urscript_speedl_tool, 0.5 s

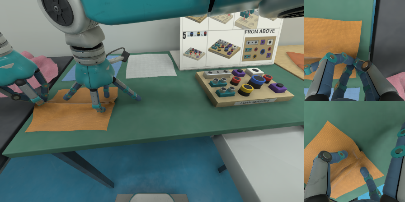R -135 240 232, -7 100 -1, 6 0 -100, 39, tips 0 -26 123, 96 0 108, 0 26 123, -97 0 108. L -300 220 217, -3 100 1, -64 -2 -77, 0, tips 0 2 124, 11 0 115, 0 -5 123, -7 0 123. Base. Head 0 46. Camera 1038, 0 72 70, 100 0 0

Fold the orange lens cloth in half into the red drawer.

speedl(in_tool([0.000, -0.001, 0.005, 0.00, 0.00, 0.00]), a=5) # right
rq_move(174) # right
set_thumb([0.000, 0.000, 0.000]) # right
set_index([0.000, 0.000, 0.000]) # right
set_middle([0.000, 0.000, 0.000]) # right
set_ring([0.000, 0.000, 0.000]) # right
speedl(in_tool([0.000, 0.000, 0.000, 0.00, 0.00, 0.00]), a=5) # left
rq_move(255) # left
set_thumb([0.000, 0.000, 0.000]) # left
set_index([0.000, 0.000, 0.000]) # left
set_middle([0.000, 0.000, 0.000]) # left
set_ring([0.000, 0.000, 0.000]) # left
set_base([0.000, 0.000, 0.000])
set_head([0.00, 0.00])
